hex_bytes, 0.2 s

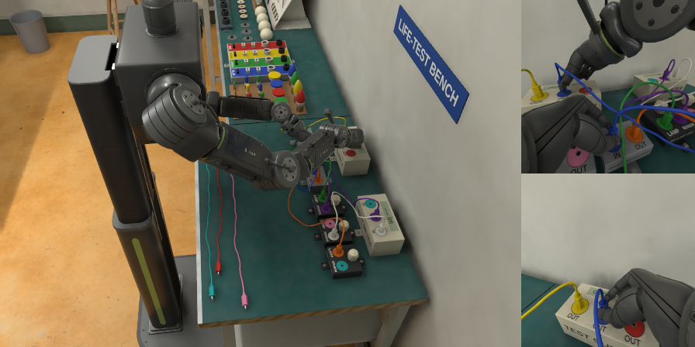R 288 951 1104, -8 76 65, 99 0 12, 2, tips 12 30 104, 14 51 105, 5 38 53, -9 36 47, -18 35 43. L 176 992 1021, 7 75 -65, -99 0 -11, 3, tips 14 -28 104, 13 -50 106, 6 -38 52, -8 -36 47, -18 -35 42. Base. Camera 1050, 0 71 70, 100 0 0

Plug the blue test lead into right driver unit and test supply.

800800800800800800FFF8158327E58027DA7EA800800800800800800800800800800800800800800800FFF8037D07E580C82D7EC800800800800800800800800800800800800
